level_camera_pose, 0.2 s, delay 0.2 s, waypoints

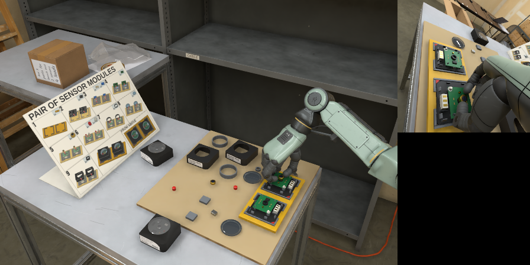R 220 788 858, -1 100 1, -91 0 -42, 10, tips 22 36 129, 23 77 131, 8 52 89, -13 48 80. Base. Camera 829, -2 58 82, 100 3 0
R555697464499600501409500458010t500500500i500500500m500500500r500500500 B500500500

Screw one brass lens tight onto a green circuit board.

R555697464500600500438500421011t500499500m499500499 B501500500
